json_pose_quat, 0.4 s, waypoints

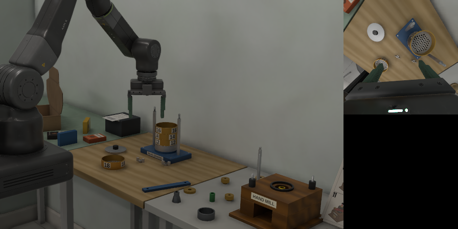R 551 5 166, 0 0 -100, 79 -62 0, 98. Base. Camera -674 -1419 658, 66 70 -25, 73 -68 3
{"arm": {"position": [0.551, 0.005, 0.166], "rotation": [0.002, 0.899, 0.437, 0.000], "gripper": 0.098}, "base": [0.000, 0.000, 0.000]}

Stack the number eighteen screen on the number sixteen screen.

{"arm": {"position": [0.430, 0.020, 0.096], "rotation": [0.001, 0.899, 0.437, -0.001]}}
